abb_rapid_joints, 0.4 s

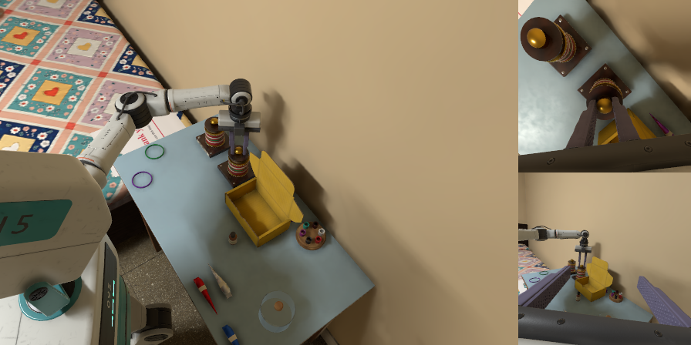R joints 23 26 25 129 -75 87 -21, 394 -165 1126, 36 93 -7, 93 -36 0, 128. L joints 85 68 -78 72 -94 97 83, 484 521 887, 0 0 -100, 98 -18 0, 29. Torso joints 293. Base. Camera 346 -260 1871, 16 56 -81, 98 -18 7
T_ROB_R: MoveAbsJ [23.4,26.2,25.4,128.6,-75.4,87.5,-20.6], vmax, fine, tool0;
T_ROB_R: g_MoveTo 128.0;
T_ROB_L: MoveAbsJ [85.3,67.7,-77.6,71.8,-94.2,97.1,83.3], vmax, fine, tool0;
T_ROB_L: g_MoveTo 29.0;
Set_torso [292.7];
Set_base [0.0,0.0,0.0];

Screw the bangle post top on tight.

T_ROB_R: MoveAbsJ [23.3,26.2,25.4,128.6,-75.4,87.5,-20.7], vmax, fine, tool0;
T_ROB_L: MoveAbsJ [86.3,67.7,-79.3,71.8,-93.6,96.6,35.1], vmax, fine, tool0;
T_ROB_L: g_MoveTo 21.1;
